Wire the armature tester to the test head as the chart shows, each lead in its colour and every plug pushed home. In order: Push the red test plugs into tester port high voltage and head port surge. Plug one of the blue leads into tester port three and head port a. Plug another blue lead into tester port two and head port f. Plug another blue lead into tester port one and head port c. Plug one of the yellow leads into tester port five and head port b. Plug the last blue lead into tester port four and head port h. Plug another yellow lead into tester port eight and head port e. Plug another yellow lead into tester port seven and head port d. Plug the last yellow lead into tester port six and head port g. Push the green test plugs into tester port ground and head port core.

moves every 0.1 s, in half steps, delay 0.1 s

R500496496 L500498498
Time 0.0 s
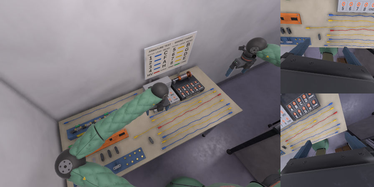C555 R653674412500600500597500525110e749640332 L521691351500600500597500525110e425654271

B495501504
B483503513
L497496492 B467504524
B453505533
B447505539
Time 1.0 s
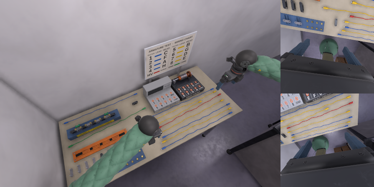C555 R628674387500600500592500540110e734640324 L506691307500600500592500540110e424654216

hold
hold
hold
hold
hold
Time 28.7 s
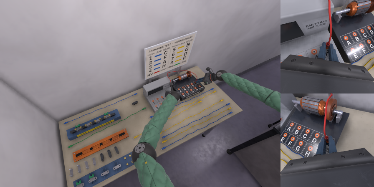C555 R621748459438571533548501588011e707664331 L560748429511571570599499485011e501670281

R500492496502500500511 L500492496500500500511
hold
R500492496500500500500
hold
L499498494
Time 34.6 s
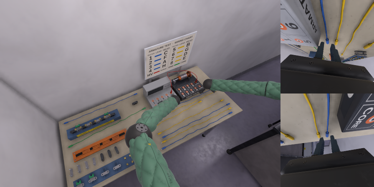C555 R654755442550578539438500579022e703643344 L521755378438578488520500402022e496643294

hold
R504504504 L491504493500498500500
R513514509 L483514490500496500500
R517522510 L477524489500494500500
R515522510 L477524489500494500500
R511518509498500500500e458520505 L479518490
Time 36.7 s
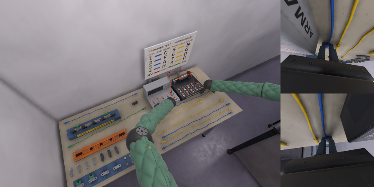C555 R659762446550578538439500579011e699647344 L515762376439578485524500403011e497648292

hold
hold
R494478497496504504500 L500480498501496494500
R487456495491510511500 L500460502504490485500
R480426498488518519500 L499432506507482477500e468472498
R475410497485522524500 L501420506509478473500e459466493
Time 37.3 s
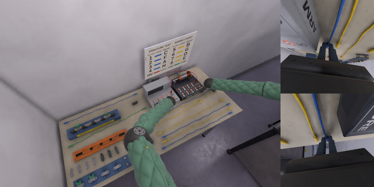C555 R657757446547582533442500582011e702643344 L515757377445582484528500404011e490643290

R474398499485522526500 L497408508511476473500e454466489
R478400498485522526500 L497410506511476471500e454472483
R476402501485524528500 L495408511513478470500
R476402503485524530500 L495410511515476472500
R470412503487522530500e485482512 L493414513515476474500
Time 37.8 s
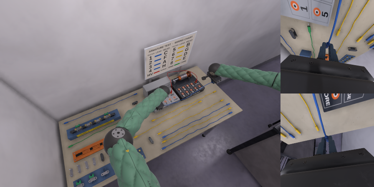C555 R651732447531594513461500592011e709634345 L515735379471594484547500412011e472633283

R467414508489522529500 L494416515517476474500
R459422511491524529500 L492422521519478474500
R453430513491524531500 L491430527519478474500e476492481
R444440518493524531500 L488438536521476475500
R438450523495522531500 L487444544521476475500
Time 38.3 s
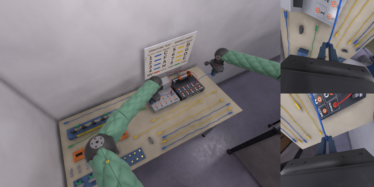C555 R641713450505600501480500598010e709630347 L513715386495600496565500424011e460628275

R431464528495522531500 L488456552522478477500
R421470533498524532500 L483462562524476477500
R413478536500524532500e414518522 L482476572526476479500e522520514
R411484534502524532500 L482484576526476481500
R413492528502522532500 L492490573528476483500
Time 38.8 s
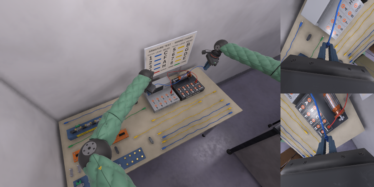C555 R621706459478597500501500600010e697633350 L509706402514598517579499439011e459631274

R417500513504522532500 L503500564528476483500
R423510497505524530500 L518510550528478485500
R427518480506524532500 L533520541529476487500
R431532461508524531500e494556481 L549530527531476488500
R434540449510524531500e505560475 L562540517531476488500
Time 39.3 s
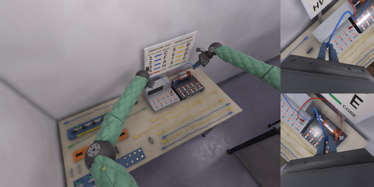C555 R601709461453588510522500598010e697643346 L513709417521588543591499458011e462640272

R437546441510524531500e511564469 L571546508531478488500
R437550437510522531500 L577550505531476488500
R438552436512522531500 L577552503531476490500
R443554438513522529500 L573556502531478492500
R455566443511518523500 L564568495526482495500
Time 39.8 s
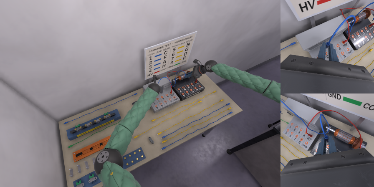C555 R585722446436571529541500591010e705658336 L531722420516571568597499477011e470659268

R473574453508512515500e477558472 L547578491518486498500e571586490
R489570471505506508500e468546483 L525574489e558556497
R498560484 L513564488504498500500e543534503
R501536492 L501540492
R499518492 L501520494
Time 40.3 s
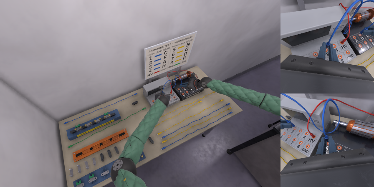C555 R580740438431562538548500588010e703668331 L540740418512563577599499485011e480674264

R500504496 L500504496
hold
hold
hold
hold
R498498498 L500502500
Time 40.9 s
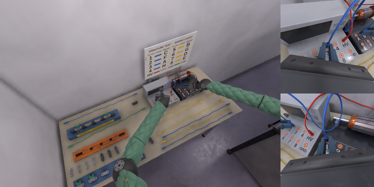C555 R580742438432563537548500588010e703668330 L540742418512563577599500485011e480675264

R496502500 L500506502
R496508500 L500510502
R498510498 L500512498
R500514496 L500516496
R499516494 L500520496
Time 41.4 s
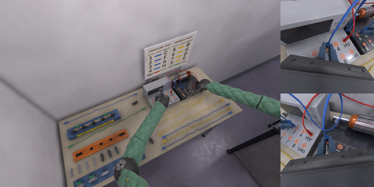C555 R580745439432563537548500588010e701670330 L540745419512563577599500485011e482676265

R500524496 L500528496
R500528496 L500530496
R500526496 L500530496
R500526496 L500532498
R500522496 L500526498
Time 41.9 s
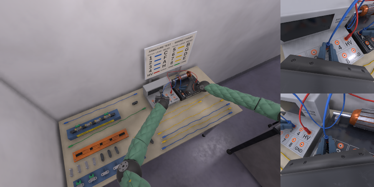C555 R580748439431561538548500588010e698673329 L540748419512561578599500485011e485678264

R500520496 L498524498
R498506496 L498510498
R498492496 L498496498
R500490496 L500494498
R500490496
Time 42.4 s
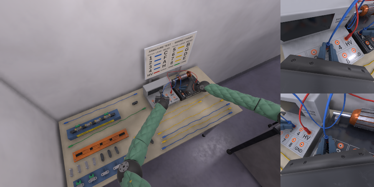C555 R580748439431562537548500588010e699672329 L540748419512563577599499485011e484677265

hold
hold
R500490496502500500512 L500494496502500500511
hold
hold
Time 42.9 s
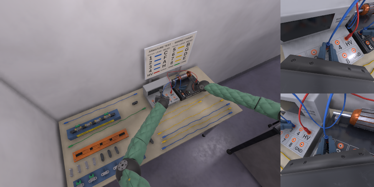C555 R579747439432563537548500588022e700671330 L540748419512563577599499485019e484677264

L500496496
hold
hold
hold
R507486493 L498486486
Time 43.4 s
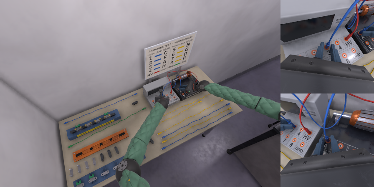C555 R580747439432563537548500588022e700671329 L540747419512563577599499485022e484677264

R519472486e509488505 L497472472e486488500
R532456478500500498500 L495454456498502500500
R541444473498498496500 L492442447494506503500
R549434470495494491500 L491436439484512504500
R553426466492490485500 L489432437474520505500
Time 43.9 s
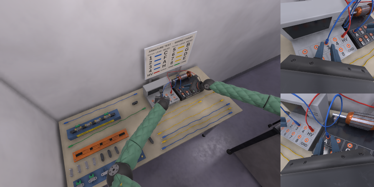C555 R588737434433565535547500588022e713663329 L538737409514567573598500481022e471671259

R545426455490488479500 L481438440470524505500
R534436442487486475500 L472452445471524507500
R514446424487482471500 L456464449469526510500
R492458412489482471500e498464522 L446474454469526510500
R475472404489482471500 L435486457471526511500e478440517
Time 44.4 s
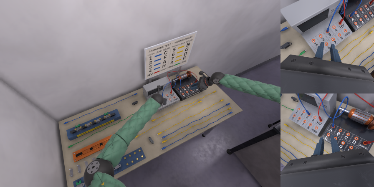C555 R595722418445581521535500594022e724650331 L530725395521584550592500461022e455650260

R469478403491482471500 L425492460471524513500
R459482406491482471500 L421494463472524515500
R454484413490482469500 L419500463472526515500
R451486421492482467500 L415500463474526517500
R448488431494482468500 L418502465474524517500e504472518
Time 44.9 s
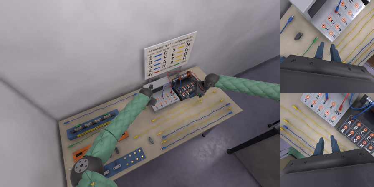C555 R585718396467594507520500598022e716646337 L510725386518595524581500441022e450639260

R443492440494482468500 L419502463476524519500e506472521
R442492446494482468500 L420500465476524521500
R439492455496482468500 L419500463478524523500
R437496459498484468500 L420500465478524523500
R435496463498484468500e373494536 L420500465480524522500
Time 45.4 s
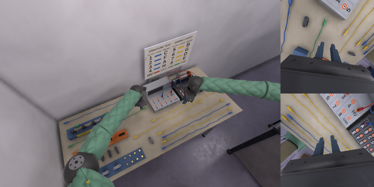C555 R570718384493600500505500600022e694645346 L489727378502600502567500425022e448631262

R434496467500482468500 L420500465481524524500e513482525
R432496471502482468500 L417500463481524526500e510480519
R432498471502482468500 L418498465483524526500e510484517
R437500473502484468500 L420502465485524526500e510490515
R439500477504484467500 L420500467485524528500
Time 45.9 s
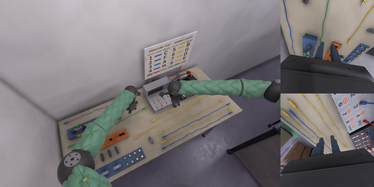C555 R553718377522598502489500599022e664642352 L468728370479597488549500413022e446625262

R445504480505482469500 L424500464485524528500
R452504485505482469500 L424498466487524530500
R461508492507482471500 L424498466489524529500e505492509
R470512499509482471500 L426500466489524529500e505492508
R483518510511482471500 L424500466491524529500e503496506
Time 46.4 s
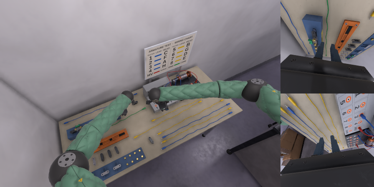C555 R540721375547588512474501597022e637640351 L447729361453587485529500404022e443620260

R496522519511484471500e408482486 L426500468493524529500
R516528530511484473500e422472491 L428500468495524529500
R529530541509484475500e438484489 L434498471495522529500
R533528539508488479500 L449496478497516523500
R525518527507492487500 L470498485498510514500
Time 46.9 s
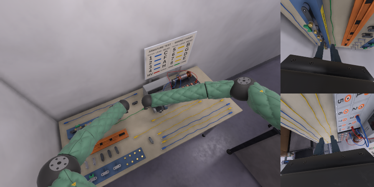C555 R543728383564573526461501592022e624635350 L429729354432573493510500401022e439616256

R513506513 L487496491
L498496496500502502500
R502498498500500500500
hold
hold
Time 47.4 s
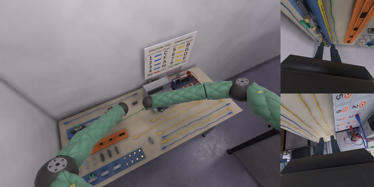C555 R545729384565571529459500591022e623635350 L427729353430571494508500400022e438616255

hold
hold
R506498499 L506496499
R508498499 L508494499
hold
hold
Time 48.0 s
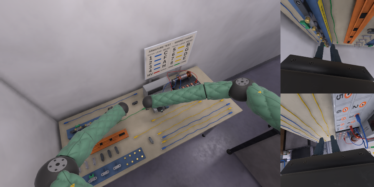C555 R545730384565571529460500591022e624635350 L427729354430571494508500400022e438616255

hold
hold
B502500501
B504500503
B507500505
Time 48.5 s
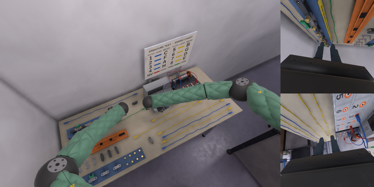C555 R544729385565571529459500591022e623635351 L426729353430571494508500400022e438616256

B509500506
B512500508
L502498500 B514500509
B516500510
B518500512
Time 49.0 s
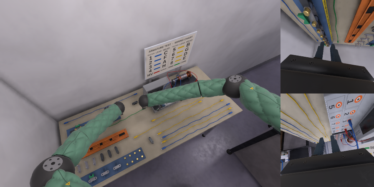C555 R536730389564571531457500590022e615635357 L419729354430571492511500401022e434616257

B520500513
B521500514
B523500515
B524500515
B525500516
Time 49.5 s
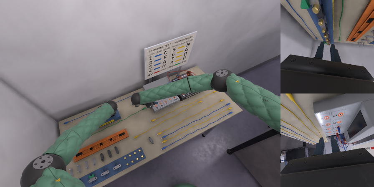C555 R521730395562571534452500588022e602635367 L406729354430571489516500401022e426616258

B525500517
B524500516
B524500516
B524500516
B523500515
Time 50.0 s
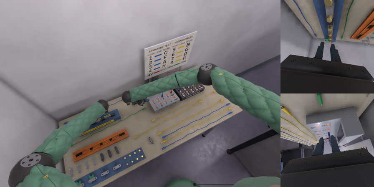C555 R504730401560571537447500585022e587635378 L392729354431571485522500402022e417616258

B522500514
B520500513
B519500512
B517500511
B515500510
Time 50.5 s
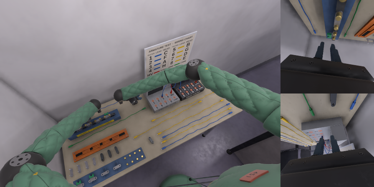C555 R490730405558571540443500582022e574635386 L380729353432571481526500403022e409616258

B513500509
B510500506
B507500505
B505500503
hold
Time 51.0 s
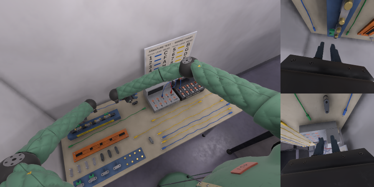C555 R483730407558571541441500581022e567635389 L374729352432571480528500404022e406616258

hold
hold
hold
hold
R496506515 L485504508
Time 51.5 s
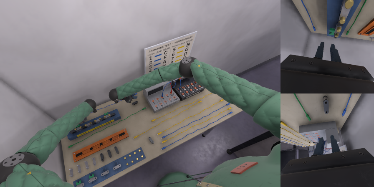C555 R483729407557571541441500581022e567635389 L374729352432571480528500404022e406616259

R489516529 L466514516
R479528549 L443526529
R473534561 L427532534
R469538568 L420536539
R473542565 L420536537e559568576
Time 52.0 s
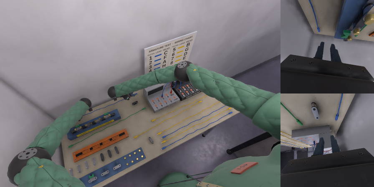C555 R477738420558570541442501581022e559640383 L359737360433571479529499404022e412625266

R482544554 L429540532e569574579
R491550545 L436544525
R505552528 L459550509
R512548515 L474550499
R515536506 L487538493
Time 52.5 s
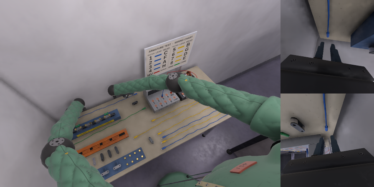C555 R475751430558570541442501581022e549649371 L344751365433571479529499404022e424639278

R510520501500500502500 L497522494
R508508497 L502506496
hold
R506496497 L504492498
hold
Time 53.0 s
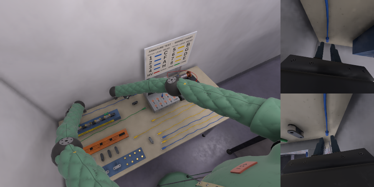C555 R475754431558571541442500581022e549651369 L343755365432571480528500404022e426643279

hold
hold
R504496498 L504492498
hold
L504492498
hold
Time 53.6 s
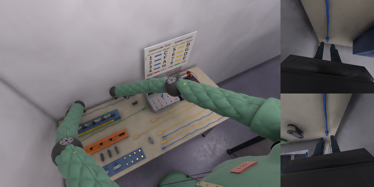C555 R475755431558571541442500581022e548651369 L342755365432571480528500404022e426643280

hold
R512504503 L498502496
R519514508 L489510493500498500500
R525522511 L487516489
R525520511502500500500 L495510489500498502500
R521512506 L501500488
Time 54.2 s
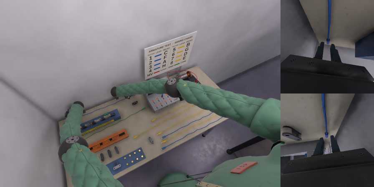C555 R478758433558571541442500581022e549654368 L339758365433571479530500404022e433649284

R512502497500500500500
L507486489500500500500
hold
L511488493
hold
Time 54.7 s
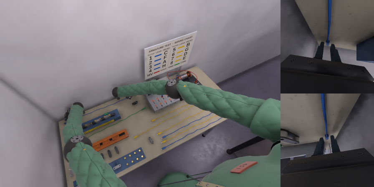C555 R479760434558570541442500582022e549655368 L338759364433571479530500405022e433650284

R506494497e463516460 L509488495e544532531
Re468516469 L508488495e533532526
Re475522479 Le522532520
R504494498e480526482 L508490495e518534516
Re480528484 L506490497e518534518
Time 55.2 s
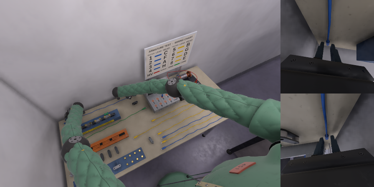C555 R479760434558570541442500581022e551655371 L339759364433571479530500405022e429649282

Re482530484 L506492497e518536518
R506498497e480530480 Le523538522
Re475526473 L504492498
hold
hold
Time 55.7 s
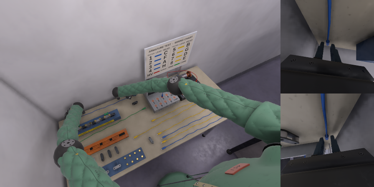C555 R479760434558570541442500581022e553657375 L338759364433571479530500405022e425649279

hold
hold
R506500499 L504498496
R508504501 L501504494
R510506501 L499506494
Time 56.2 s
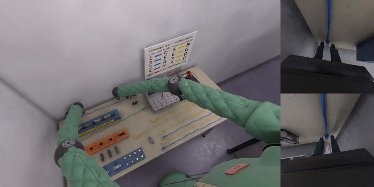C555 R480761434558570541442500582022e553657375 L338760364433571479530500405022e426651280

R510506501 L499504494
R508502501500500502500 L499498494
R506500499 L501496494
hold
hold
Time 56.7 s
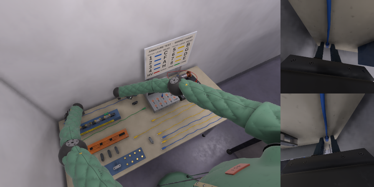C555 R480762435557571541442500582022e553658374 L337762363433571479530500405022e428653281

hold
R504500498500500500478 L506496495500500502478
hold
L506496495500500500500
hold
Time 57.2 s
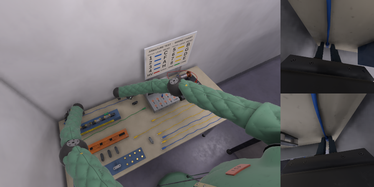C555 R480762434558570541442500582010e553658374 L337762363432570479530500405022e428653281

hold
hold
hold
hold
hold
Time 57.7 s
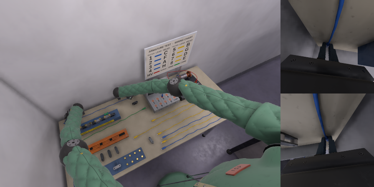C555 R480762434558570541442500582010e553658374 L337762363432571479530500405011e428653281

hold
R505480489498502504500 L512476497
R508458479497504506500 L518452496
R515424468495506509500 L524416495
R519404458493508511500e544452551 L530394495e462436480
R523390455491510511500e546448549 L531380492e466430482
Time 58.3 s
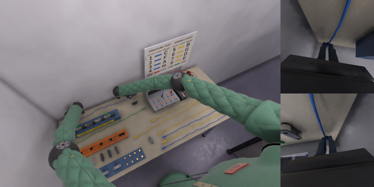C555 R481753430556574538444499583010e565649386 L340752363432570479530500405008e416639272

R527394455491510511500e541456540 L531384492e474440485
R533396458491512511500e549460539 L538388496e482446486
R540406463491512511500 L550402500500498498500e489452493
R559414469491512511500 L571414506502496496500
R578428475491512511500 L585430508501496494500
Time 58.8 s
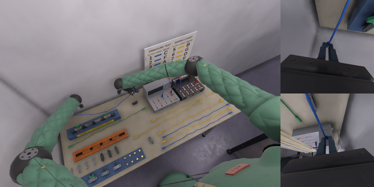C555 R489727419550582528452499588010e584636399 L350725362433571479530501405010e407620263

R597442483491512513500 L602444513501496494500
R606456490493510513500 L610458516501494494500
R612470497495510511500 L615472517501494492500e516502532
R613480501495510509500e606494516 L615480517501494492500e519502540
R611488504493508509500e604494510 L611484518503494492500e519506540
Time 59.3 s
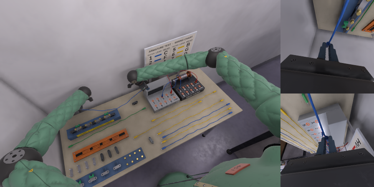C555 R514715416543588520460499592010e616632407 L376714366438575478534501406011e407614263

R613488503495508509500e609494506 L617488519503492492500e523512544
R611490504495508511500e609496500 L615488517503492492500e523514544
R613488503495508511500e610494496 L616486515503492490500e525516543
R613490503495508511500e610494490 L614486513505492489500e523518540
R611488504495508509500e607492484 L616486513505492487500e520518538
